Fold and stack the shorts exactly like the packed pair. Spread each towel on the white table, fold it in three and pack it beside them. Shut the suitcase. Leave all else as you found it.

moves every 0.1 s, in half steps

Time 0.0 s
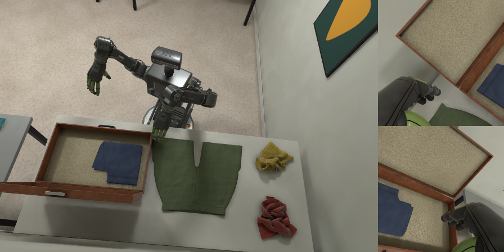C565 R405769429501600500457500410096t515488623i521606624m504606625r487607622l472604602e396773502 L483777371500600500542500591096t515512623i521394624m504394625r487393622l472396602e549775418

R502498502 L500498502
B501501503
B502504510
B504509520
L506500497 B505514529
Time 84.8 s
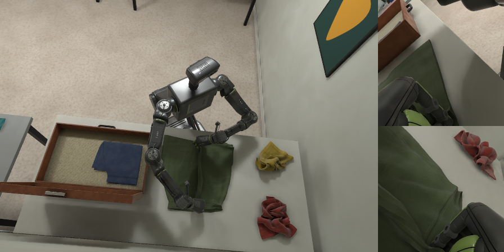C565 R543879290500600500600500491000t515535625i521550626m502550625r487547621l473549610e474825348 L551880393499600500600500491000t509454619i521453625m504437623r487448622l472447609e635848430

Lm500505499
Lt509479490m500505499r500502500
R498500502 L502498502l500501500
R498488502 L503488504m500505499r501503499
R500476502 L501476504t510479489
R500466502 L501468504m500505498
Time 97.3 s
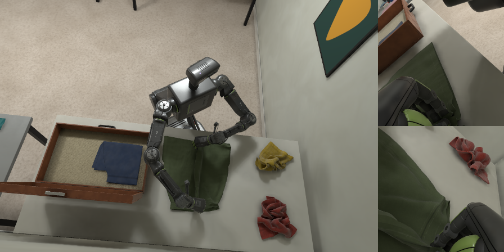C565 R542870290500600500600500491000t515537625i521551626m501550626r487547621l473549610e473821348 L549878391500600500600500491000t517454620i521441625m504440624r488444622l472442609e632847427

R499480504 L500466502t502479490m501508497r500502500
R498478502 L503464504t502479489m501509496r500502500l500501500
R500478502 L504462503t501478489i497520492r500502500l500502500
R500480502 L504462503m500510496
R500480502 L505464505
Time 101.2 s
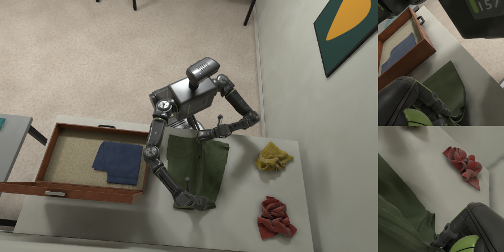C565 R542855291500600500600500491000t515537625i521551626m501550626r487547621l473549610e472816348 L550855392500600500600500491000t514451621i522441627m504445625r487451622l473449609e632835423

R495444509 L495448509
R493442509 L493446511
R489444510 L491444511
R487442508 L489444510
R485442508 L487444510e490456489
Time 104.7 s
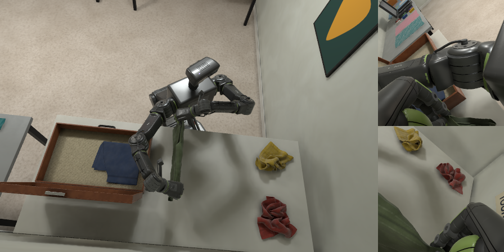C565 R505808300500600500600500491000t515537625i521551626m501550626r487547621l473549610e457796358 L514808401500600500600500491000t514451621i522441627m504445625r487451622l473449609e605784417

hold
hold
hold
hold
hold
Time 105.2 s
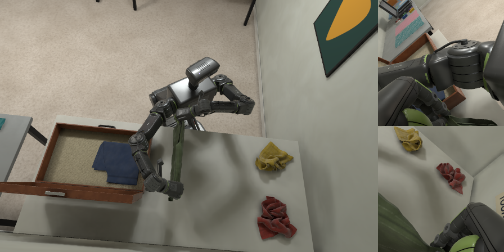C565 R505808300500600500600500491000t515537625i521551626m501550626r487547621l473549610e457796358 L514808401500600500600500491000t514451621i522441627m504445625r487451622l473449609e605784417

hold
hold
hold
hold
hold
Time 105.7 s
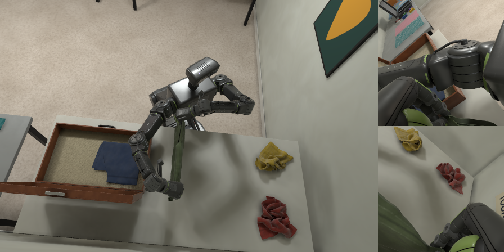C565 R505808300500600500600500491000t515537625i521551626m501550626r487547621l473549610e457796358 L514808401500600500600500491000t514451621i522441627m504445625r487451622l473449609e605784417

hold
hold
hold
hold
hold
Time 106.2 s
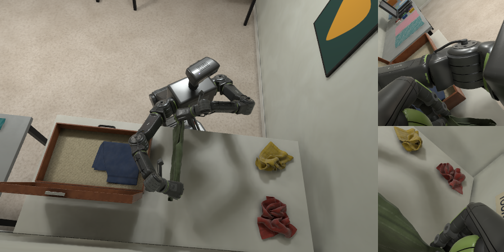C565 R505808300500600500600500491000t515537625i521551626m501550626r487547621l473549610e457796358 L514808401500600500600500491000t514451621i522441627m504445625r487451622l473449609e605784417

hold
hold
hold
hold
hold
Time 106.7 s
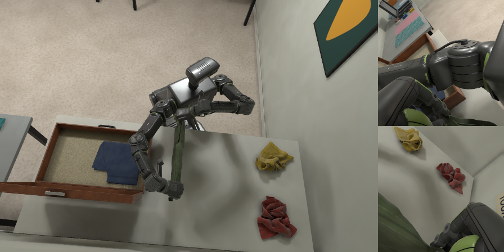C565 R505808300500600500600500491000t515537625i521551626m501550626r487547621l473549610e457796358 L514808401500600500600500491000t514451621i522441627m504445625r487451622l473449609e605784417

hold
R505510505 L504510503e505494505
R509524505 L508524503e512490511
R511530505 L512530500e516490512
R513528504 L514530500e515494510
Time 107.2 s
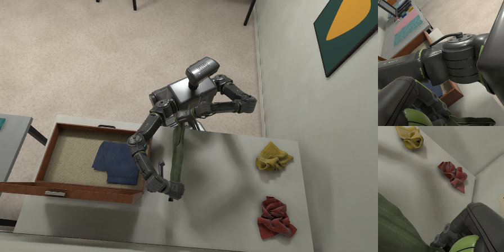C565 R507813300500600500600500491000t515537625i521551626m501550626r487547621l473549610e454799358 L516813401501600500600499491000t514451621i522441627m504445625r487451622l473449609e608783419

R515528504 L514530500e514510500
R515528504 L516530502
R518528502 L520530501500500502500
R524528501 L524528501
R529528502 L530528500501500504500
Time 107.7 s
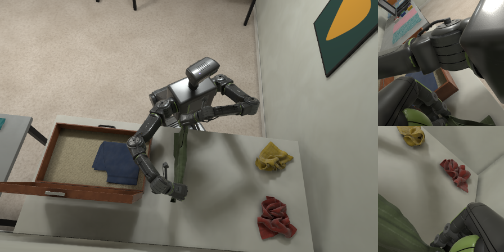C565 R512822300500600500600500491000t515537625i521551626m501550626r487547621l473549610e453803357 L521822400499600500600501491000t514451621i522441627m504445625r487451622l473449609e614788419

R532526500 L532528500501500504500
R534526499 L536528499501500504500
R538526501 L538528499501500504500
R540528501498500502500 L540528501501500504500
R542526498 L542528498499500504500
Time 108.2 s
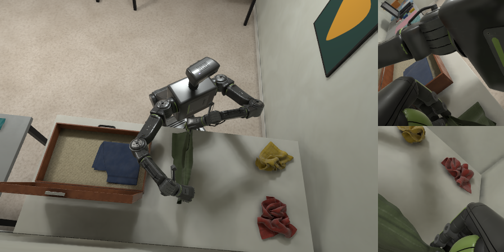C565 R522831299499600500600501491000t515537625i521551626m501550626r487547621l473549610e456805355 L531830399495600501599505491000t514451621i522441627m504445625r487451622l473449609e625797421

R542528498 L544530498499500504500e539528519
R542528500500500500500 L544530500501500504500
R540530501 L542530500501500504500
R542530498e521504493 L540532499501500506500
R540532499500500502500 L540534499501500506500
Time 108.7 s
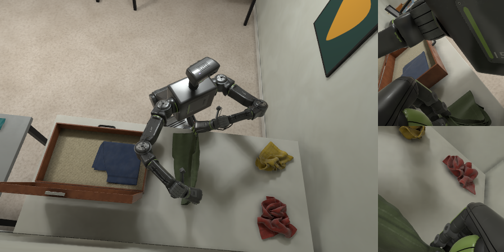C565 R534840298498600500600502491000t515537625i521551626m501550626r487547621l473549610e462807352 L543840398490599501599510491000t514451621i522441627m504445625r487451622l473449609e635806426

R540532501 L542534498501500506500
R540534499 L542532498501500508500
R540532499498500500500 L542532498499500508500
R540530499498500502500 L540532499499500506500
R538532501 L540532499501500506500e526530531
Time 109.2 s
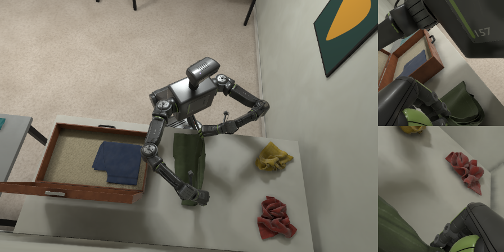C565 R545849297496600500600504491000t515537625i521551626m501550626r487547621l473549610e470810349 L554849397483599501598517491000t514451621i522441627m504445625r487451622l473449609e644818434

R538532501 L540534499501500508500
R538532499 L540534499501500508500
R538528499 L540532499501500506500
R536530499500500502500 L540530499501500506500
R536530499e540504495 L538530499499500508500
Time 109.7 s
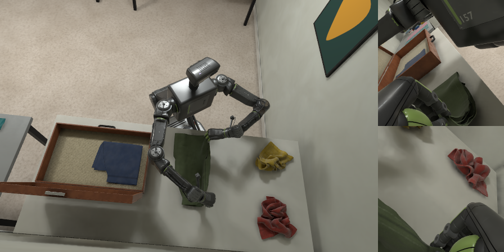C565 R555859296495600501599505491000t515537625i521551626m502550626r487547621l473549610e479814348 L564859396476597502597524492000t514451621i522441627m504445625r487451622l473449609e649827442

R536530501498500502500e536504497 L536532499499500510500
R534526499498500502500 L536530499501500510500
R532528500 L534530499501500510500
R532526500 L532528498501500508500
R530526500500500502500 L530526500501500508500
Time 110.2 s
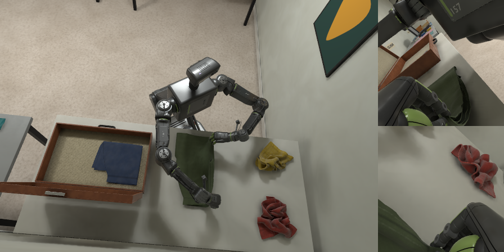C565 R564867296494600501599506491000t515537625i521551626m501550626r487547621l473549610e489817347 L573868396468595503594533492000t514451621i522441627m504445625r487451622l473449609e652836450

R528524500 L530526500499500508500
R526524500498500502500 L530526500499500508500
R526522500 L528524498501500508500e502514514
R524520501 L526522499501500508500e502510512
R522520501500500502500 L524522499501500506500
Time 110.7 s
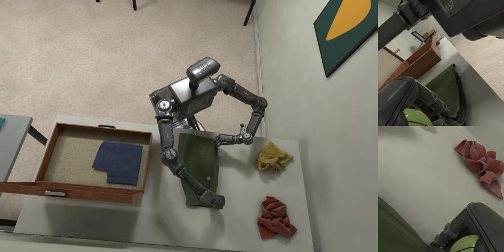C565 R571874295492600500599508491000t515537625i521551626m501550626r487547621l473549610e498820348 L581875395460592504591540492000t514451621i522441627m504445625r487451622l473449609e653841455

R520518499 L520520499501500506500
R512510500 L512510500
L504502501
hold
L498498502
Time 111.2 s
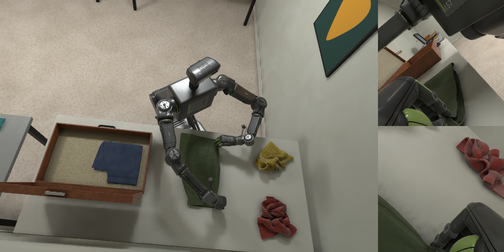C565 R573876295491600501599509491000t515537625i521551626m501550626r487547621l473549610e503822348 L583877395458591504590542492000t514451621i522441627m504445625r487451622l473449609e653843456

R500498502
hold
hold
hold
R500504502t504533484i498482491m503492495r500502501l499502500 L504504501t504482490i497521491m501506497r500498500l499497500
R502510502t502514494i500498498m502503499r499512502l497512501 L510510501t502502499i498505497m500494500r500492500l497488501
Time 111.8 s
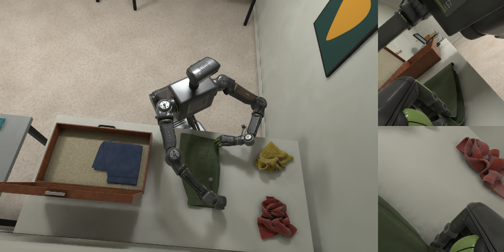C565 R574877295491600501599509491000t515537625i521551626m502551626r487548621l473549610e503822348 L583877395458591504590542492000t514451621i521440627m504445625r487450622l472449609e653843456

R506510503t501491499i500516500m500518501r499522501l498520501 L512510500t501526504i500488499m500481501r499475501l499475501
R508506501500500498500t500482500i499521499m501519500r499526501l500521500 L514504500t500534504i501483499m500477501r500473500l501476500
R510500501499500496500t500479501i499519499m502515499r501515499l501512499 L516498500t500531503i501481499m500483500l501486499
R512496502499500496500t500482500m502509499r501506499l502507499 L518496500t500516500i500490499l502492499
R510494503499500496500t500488499i500503500r501501499l501505499 L518500500t500513500l501496499
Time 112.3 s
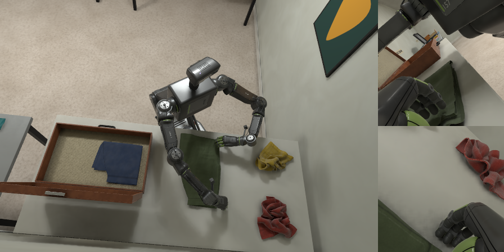C565 R576878294493600500599507491040t515519624i521574625m504572625r487574622l472573610e506824349 L588878395458591504590542492042t515479624i521421625m504422625r487422622l472422610e653843457

R510492501499500496500m500502500 L516500500t500512500
R508490501499502496500t500501500 L512498500499498496500t499512501i500501500
R506490503499502496500t500505501 L510496501499498494500t499511501
R502486502499502496500t500506501 L508492501501498494500
R502484502499502496500 L508490499501498494500
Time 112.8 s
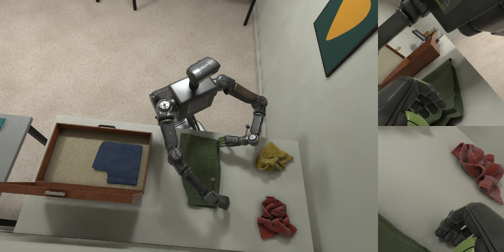C565 R579876294497600500599503490042t515517624i521574625m504574625r487575622l472576609e506824349 L591877394461592504592539493052t515489624i521422625m504421625r487421622l472419609e654842458

R503484504499502496500t500502500 L506486499499498494500
R501482504 L504482499499498494500t500496500
R501478506500502498500 L502480500499498496500t500494500
R501478506499502496500 L500480500499498496500t500494500
L500486500
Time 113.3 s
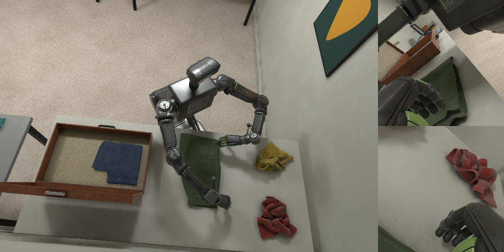C565 R580872295500600500599500488040t515519624i521574625m504574625r487575622l472576609e503822348 L593873394466594503594534495050t515487624i521422625m504421625r487421622l472419609e655839458

hold
R498498502
hold
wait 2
L496498503
hold
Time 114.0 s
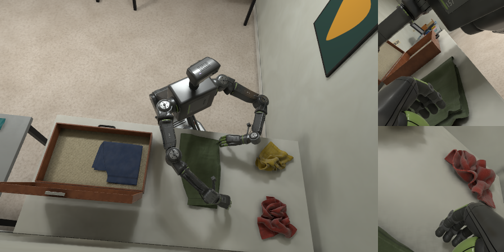C565 R580871295500600500599500488040t515519624i521574625m504574625r487575622l472576609e503822348 L593873394466594503594534495049t515485624i521422625m504421625r487421622l472419609e655839458

hold
hold
R489478510500510500500 L500484500501492494500
R479458521500520500500e442462492 L501468496503484490500e509468507
R471446528498524500500 L501460496502480488500
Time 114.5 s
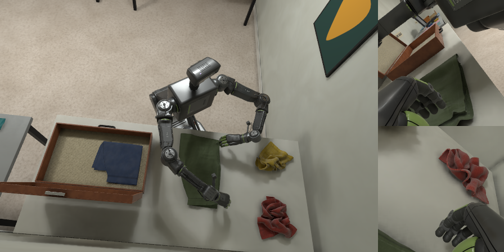C565 R577866298500600500598500479040t515519624i521574625m504574625r487575622l472576609e496818347 L593868393471596502596529503049t515485624i521422625m504421625r487421622l472419609e656835459

R468446531500526500500 L503458494502478488500
R468444533500528500500 L503458490502478486500
R468444533500528500500 L502456488504476483500
R464444535500530500500 L502454488504474483500
R461448540502532500500 L502454486502472484500
